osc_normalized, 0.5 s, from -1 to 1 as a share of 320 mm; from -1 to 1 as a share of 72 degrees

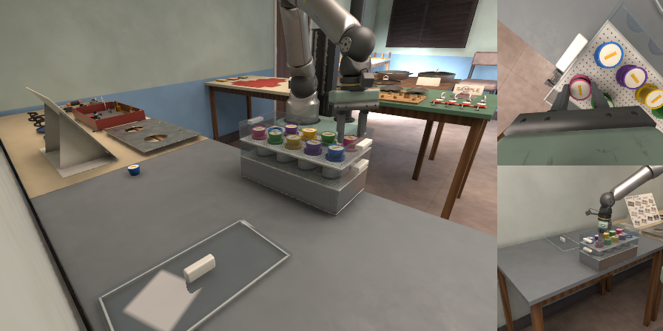R 399 382 162, 10 10 -99, 71 -70 0, 40. Base. Camera 1042 649 405, -64 -64 -43, -69 72 -4

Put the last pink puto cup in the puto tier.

[-0.001, -0.001, -0.005, 0.000, 0.000, 0.000, 0.31, 0.000, 0.000, 0.000]
